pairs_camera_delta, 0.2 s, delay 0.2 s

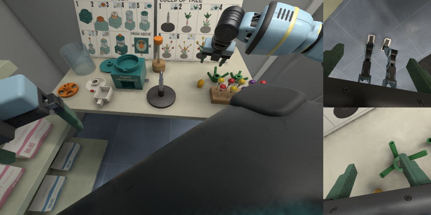R 235 -216 591, 13 19 97, 95 25 -17, 75. L -225 62 242, 0 57 82, 84 -44 31, 110. Base. Camera 455, 0 -57 -82

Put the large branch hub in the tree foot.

R: position x=+4 y=+10 z=-3 rotation rx=-0.4 ry=+9.9 rz=+13.9 | L: position x=+0 y=+0 z=+0 | base forward=+0 left=+0 turn_left=+0.0
